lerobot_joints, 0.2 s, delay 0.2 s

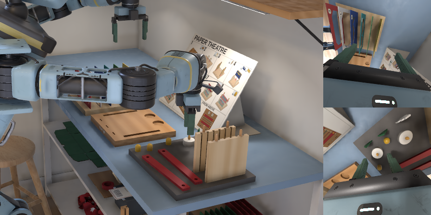R joints 119 33 -91 76 89 -88 59, 613 -220 858, 0 -1 -100, -28 -96 1, 56. L joints 128 40 -76 77 92 -109 -48, 589 290 1027, 0 -1 -100, 100 7 0, 110. Torso joints 355. Base. Camera -74 -1633 1535, 36 86 -36, 93 -37 3
{"right_j1.pos": 119.2, "right_j2.pos": 32.7, "right_j3.pos": -90.9, "right_j4.pos": 76.0, "right_j5.pos": 88.8, "right_j6.pos": -88.3, "right_j7.pos": 59.3, "right_grip.pos": 51, "left_j1.pos": 128.4, "left_j2.pos": 40.5, "left_j3.pos": -75.9, "left_j4.pos": 77.3, "left_j5.pos": 92.0, "left_j6.pos": -109.3, "left_j7.pos": -48.2, "left_grip.pos": 100, "t1.pos": 355.1, "forward.pos": 0.0, "left.pos": 0.0, "turn_left.pos": 0.0}

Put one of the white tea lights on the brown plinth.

{"right_j1.pos": 115.7, "right_j2.pos": 33.0, "right_j3.pos": -91.1, "right_j4.pos": 75.3, "right_j5.pos": 86.8, "right_j6.pos": -84.8, "right_j7.pos": 58.5, "right_grip.pos": 45, "left_j1.pos": 128.4, "left_j2.pos": 40.5, "left_j3.pos": -75.9, "left_j4.pos": 77.3, "left_j5.pos": 92.0, "left_j6.pos": -109.3, "left_j7.pos": -48.2, "left_grip.pos": 100, "t1.pos": 355.0, "forward.pos": 0.1, "left.pos": -0.1, "turn_left.pos": 0.0}
